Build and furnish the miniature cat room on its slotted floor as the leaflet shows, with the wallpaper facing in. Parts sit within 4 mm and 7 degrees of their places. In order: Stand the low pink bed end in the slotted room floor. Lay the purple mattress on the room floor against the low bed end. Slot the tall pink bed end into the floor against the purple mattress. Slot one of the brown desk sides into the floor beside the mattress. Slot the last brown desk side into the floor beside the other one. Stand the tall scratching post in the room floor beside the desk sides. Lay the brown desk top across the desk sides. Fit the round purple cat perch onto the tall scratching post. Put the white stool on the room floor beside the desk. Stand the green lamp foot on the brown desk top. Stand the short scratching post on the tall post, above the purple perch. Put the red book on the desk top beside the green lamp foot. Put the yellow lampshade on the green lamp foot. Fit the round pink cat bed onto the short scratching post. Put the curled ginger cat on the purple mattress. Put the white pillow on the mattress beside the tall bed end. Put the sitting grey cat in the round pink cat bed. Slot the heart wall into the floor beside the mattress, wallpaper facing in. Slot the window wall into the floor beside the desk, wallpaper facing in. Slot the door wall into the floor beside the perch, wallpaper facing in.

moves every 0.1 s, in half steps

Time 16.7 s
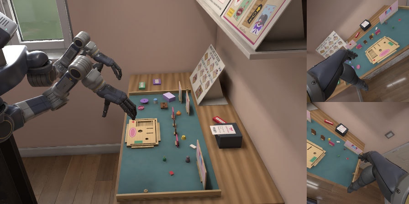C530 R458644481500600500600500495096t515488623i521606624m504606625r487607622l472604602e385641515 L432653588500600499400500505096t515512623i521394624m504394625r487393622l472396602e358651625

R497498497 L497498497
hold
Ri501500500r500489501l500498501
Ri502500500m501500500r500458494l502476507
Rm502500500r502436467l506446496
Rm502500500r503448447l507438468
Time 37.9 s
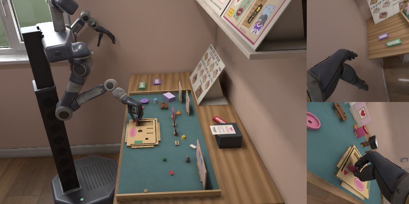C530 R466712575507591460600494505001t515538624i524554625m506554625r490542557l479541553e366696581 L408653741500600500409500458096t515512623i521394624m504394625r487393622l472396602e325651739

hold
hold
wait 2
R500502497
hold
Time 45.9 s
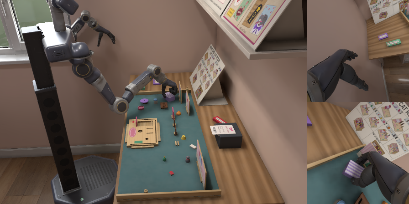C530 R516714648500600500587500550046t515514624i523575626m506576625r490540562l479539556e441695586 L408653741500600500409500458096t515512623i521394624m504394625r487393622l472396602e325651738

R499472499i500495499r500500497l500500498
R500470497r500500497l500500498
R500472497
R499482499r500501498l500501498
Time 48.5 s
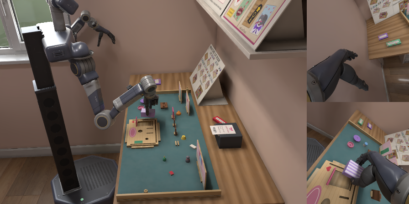C530 R482704581494600493509507599046t515514624i524575625m507575625r490542556l478542551e426695550 L408653741500600500409500458096t515512623i521394624m504394625r487393622l472396602e325651738

R473516451501482504500e476482446
R485514476500490503500e485490470
R495510489499496501500e493492484
Re497496494
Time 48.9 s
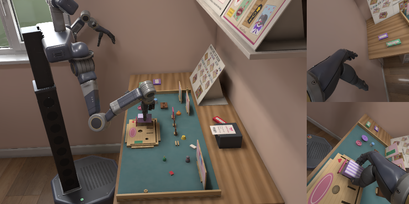C530 R478707575493599492500508600046t515514624i524575625m507575625r490542556l478542551e422693542 L408653741500600500409500458096t515512623i521394624m504394625r487393622l472396602e325651739

hold
hold
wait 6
R499500501
hold
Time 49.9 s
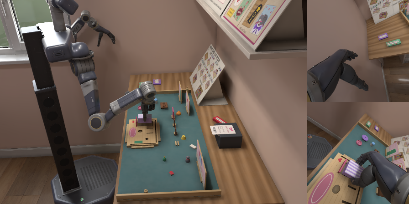C530 R478707575493599492500508600046t515514624i524575625m507575625r490542556l478542551e422693542 L408653741500600500409500458096t515512623i521394624m504394625r487393622l472396602e325651738

hold
hold
R497506500501498499500e496500496
R496512501e489500494
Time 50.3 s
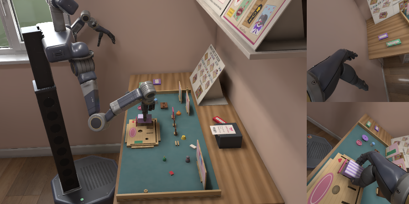C530 R478708575493599493499507600046t515514624i524575625m507575625r490542556l478542551e421693542 L408653741500600500409500458096t515512623i521394624m504394625r487393622l472396602e325651738

R493512501e489498494
R492510500e489498494
R494510500e492498491
R499508499e495496489
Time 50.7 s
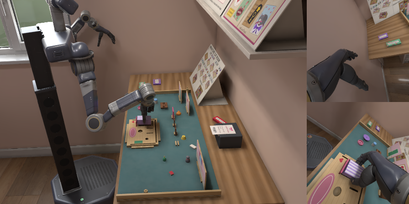C530 R477710575493600493499507600046t515514624i524575625m507575625r490542556l478542551e419692540 L408653741500600500409500458096t515512623i521394624m504394625r487393622l472396602e325651738

R499504499e497494489
R499502499e499492490
R500502500e500494494
R501500504
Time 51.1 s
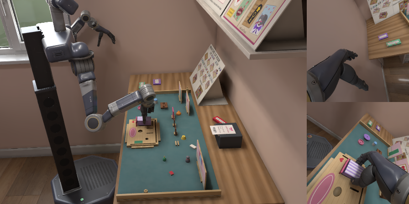C530 R477711575493599493499507600046t515514624i524575625m507575625r490542556l478542551e418691538 L408652741500600500409500458096t515512623i521394624m504394625r487393622l472396602e325651738

R501500504503500500500
R501500501
R499502499504500499500
R499504499507500496500
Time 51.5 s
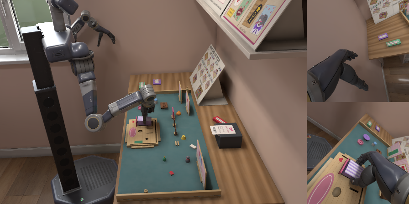C530 R478712576493600495499505600046t516514624i524575625m507575625r490542556l478542551e418691539 L408653740500600500409500458096t515512623i521394624m504394625r487393622l472396602e325651738

R497506497509500495500
R496508496509500492500
R494508497507500493500
R494508497506500494500
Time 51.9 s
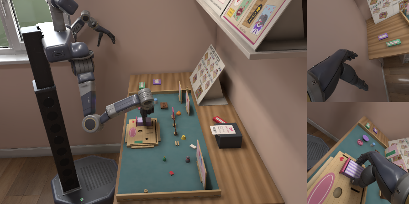C530 R477713575498600501499499600046t516513624i524574625m507574625r490542556l478542551e414694541 L408653741500600500409500458096t515512623i521394624m504394625r487393622l472396602e325651738

R496506498
R497504497
hold
hold
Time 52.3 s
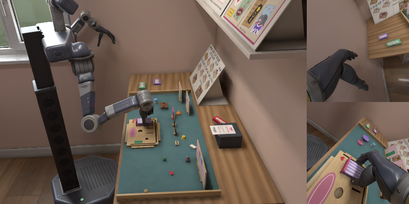C530 R477714575499600502499498600046t516514624i524574625m507575625r490542556l478542551e413694542 L408653741500600500409500458096t515512623i521394624m504394625r487393622l472396602e325651738

hold
Rt500508500i500497500m500497500r500501500
Rt500503500i500499500m500499500
Rt500499500i500501500m500501500r500499500
Rt500497500i500502500m500502500r500499500
Rt500496500i500503500m500503500
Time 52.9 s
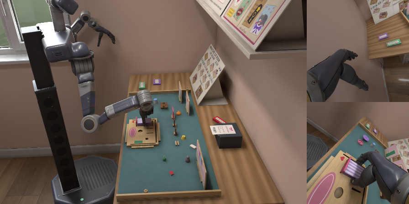C530 R477714575499600502499498600049t515512624i524576626m507576626r490542556l478542551e413694542 L408653741500600500409500458096t515512623i521394624m504394625r487393622l472396602e325651738

Rt500495500i500504500m500504500
Rt500498500i500506500m500506500r500500503l500498504
Rr500499503l500499503
Rt500501500r500499507l501498506
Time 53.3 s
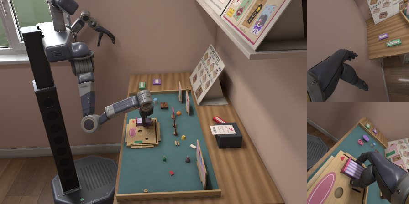C530 R477714575499600502499498600058t515509624i524582626m507582626r490541559l478541553e413694542 L408653741500600500409500458096t515512623i521394624m504394625r487393622l472396602e325651738

Rt500501500l501500503
R499498499l500500503
R497490500r500500502l500500502
R497480500r500500502
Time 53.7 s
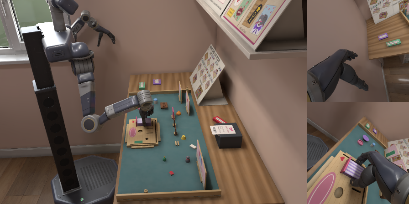C530 R477714575499600502499498600058t515510624i524583626m507583626r490540564l478540557e413694542 L408653741500600500409500458096t515512623i521394624m504394625r487393622l472396602e325651738

R499474499r500500502
R499474499l501500501
hold
R500496500l500499501
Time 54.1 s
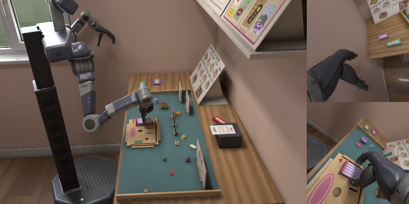C530 R477709575499600502499498600058t515510624i524583626m507583626r490540566l479540559e415693540 L408653741500600500409500458096t515512623i521394624m504394625r487393622l472396602e325651738

Rl500499501
R499498499
R499498499501502499500t500504500i500496500m500495500
R504498502500508500500t500512500i500488500m500488500
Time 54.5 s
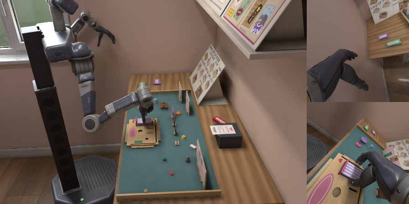C530 R477709575500600502500498600057t515510624i524582626m507582626r490540566l478539560e415693540 L408653741500600500409500458096t515512623i521394624m504394625r487393622l472396602e325651738

R514496506500516500500t500512500i500488500m500488500
R527492511500530500500t500511500i500487500m500487500
R538492514500542500500t500510500i500494500m500494500
R543490517500550500500t500509500i500494500m500494500
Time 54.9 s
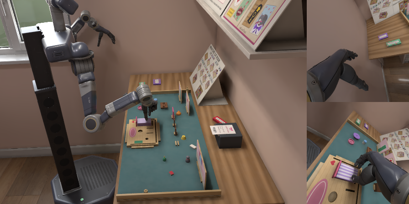C530 R483708577499600502521498598029t515524625i524567626m507567626r490540566l478539560e416694542 L408653741500600500409500458096t515512623i521394624m504394625r487393622l472396602e325651738

R546488519499552499500t500501499i499497499m500497499e507504507
R548488518499554499500t500504499i499493499m499494499r500500498l501501498
R548488518500554500500t499500500i500499500m500499500r500500501l501500500
R549488520500554500500t500506499i500498499m500498499r500500499l500500499
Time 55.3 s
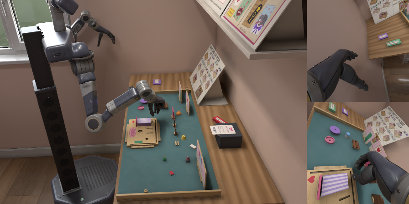C530 R492706581500600501553499585019t515528624i523562625m506563625r490540565l479539559e418695544 L408653741500600500409500458096t515512623i521394624m504394625r487393622l472396602e325651739

R549488520499554499500t500501500i500501500m500501500r500500501l500500501
R548488518499556499500t500502500i500499500m500498500
R548488518499556499500t500504499i500497500m500497499r500500498l500500499
R548488518499554499500t500500501i500500501m500500501r500500501l500500501
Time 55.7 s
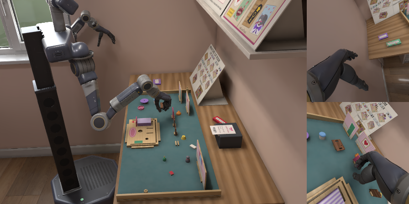C530 R504703586500600501586500552015t515532624i524562625m506561625r490540565l479539559e424695547 L408653741500600500409500458096t515512623i521394624m504394625r487393622l472396602e325651739

R548488518499554499500r500500501e545486507
R548488518500554500500m500502501l500500501
R545490518500550500500t500499500i500501500m500501500
R534492515499540499500
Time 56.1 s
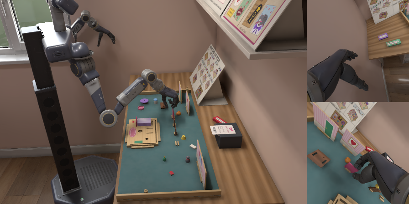C530 R515701590500600500599500515017t515531625i524562626m506562625r490540566l478539560e435691549 L408653741500600500409500458096t515512623i521394624m504394625r487393622l472396602e325651739

R522494509499528499500
R513494505501516499500
R506496500501508499500
R501500499500504500500
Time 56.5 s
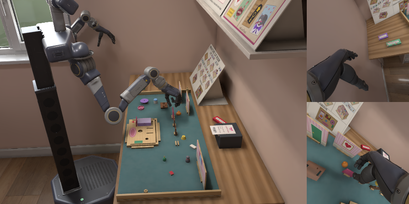C530 R519700592500600500600500500017t515531624i524563626m506563625r490540566l478539560e439690551 L408653741500600500409500458096t515512623i521394624m504394625r487393622l472396602e325651738

hold
hold
hold
hold
R497508500500498500500
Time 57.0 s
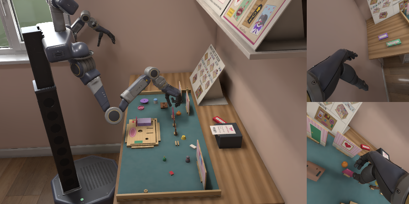C530 R519700592500600500600500500017t515531624i524563626m506563625r490540566l478539560e439690551 L408653741500600500409500458096t515512623i521394624m504394625r487393622l472396602e325651738

R497520500
R496530498500498500500
R496534498
R499528499
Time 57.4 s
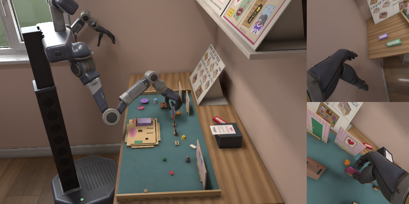C530 R518707592500600500600500501017t515531624i524563626m506563625r490540566l478539560e436692552 L408653741500600500409500458096t515512623i521394624m504394625r487393622l472396602e325651738

R499520499
R499512499
hold
R499498499
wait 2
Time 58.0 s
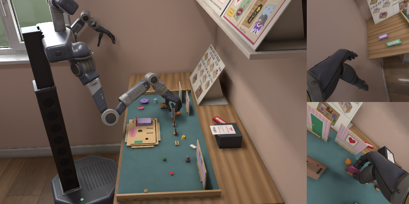C530 R518709592500600500600500501017t515531624i524563626m506563625r490540566l478539560e434694553 L408653741500600500409500458096t515512623i521394624m504394625r487393622l472396602e325651738

hold
Rt500505500i500494500m500495500
hold
Rt500505500i500494500m500495500
Rt500505500i500494500m500494500
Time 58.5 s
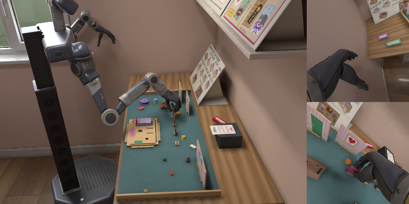C530 R518709592500600500600500501007t515536624i524557626m506558625r490540566l478539560e434694553 L408653741500600500409500458096t515512623i521394624m504394625r487393622l472396602e325651738

Rt500504500i500494500m500495500
Rt500504500i500494500m500494500
Rt500503499i499497499m500499499
Rt501508497i499497498m500498498r500500498l501500498
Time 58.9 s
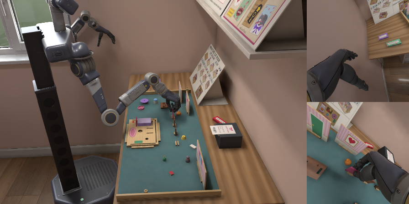C530 R518708592500600500600500501002t515536625i524553626m507554626r490540566l478539560e434694553 L408653741500600500409500458096t515512623i521394624m504394625r487393622l472396602e325651738

R499496499t501509497i499497498r500500497
R499488499t501510497i499495498m499496498l501500497e509492492
R499480499t501508498r500500497
R499474499r500500497l501500497
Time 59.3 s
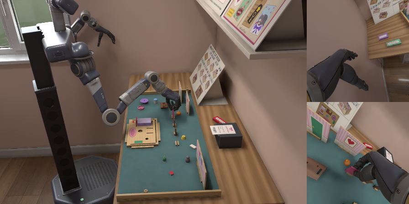C530 R518706592500600500600500501001t515538624i524554626m506554625r490540563l479539557e435692552 L408653741500600500409500458096t515512623i521394624m504394625r487393622l472396602e325651738

R499472499
R499474499r500500497l500500498
R499482499l500500498
hold
